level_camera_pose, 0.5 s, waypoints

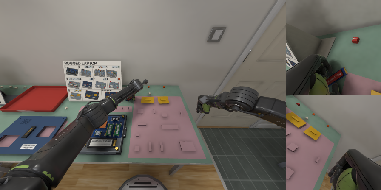R 302 413 325, -1 100 -1, 1 1 100, 0, tips 21 44 80, 17 46 124, 6 43 75, -10 41 66, -23 39 59. L -102 546 557, 0 100 0, 72 0 -69, 17, tips 17 -25 106, 17 -69 107, 6 -43 74, -10 -40 66, -21 -39 59. Base. Head 0 42. Camera 1321, 0 67 74, 100 0 0
R576603331499600499501501600000t500500500i500500500m500500500r500500500l500500500 L474636389500600500572500431017t500500500i500500500m500500500r500500500l500500500 B500500500 E500500

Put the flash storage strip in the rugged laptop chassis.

Rt500500501i500502501r500499501l500500501 L474637389500600500572500431008t501495500i501507500
